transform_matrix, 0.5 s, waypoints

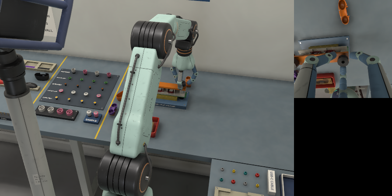R 496 -267 103, 0 0 -100, -82 -57 0, 39, tips 0 -28 146, 24 14 146, -23 14 146. Base. Camera -628 -8 1002, 76 -7 -65, -12 -99 -2
matrix: 0.574 -0.819 -0.003 0.496 -0.819 -0.574 0.005 -0.267 -0.005 0.000 -1.000 0.103; gripper: 0.039; thumb: 0.000 -0.028 0.146; index: 0.024 0.014 0.146; middle: -0.023 0.014 0.146
base: 0.000 0.000 0.000

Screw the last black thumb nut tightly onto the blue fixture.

matrix: 0.979 0.205 -0.003 0.495 0.205 -0.979 -0.002 -0.267 -0.004 0.001 -1.000 0.103
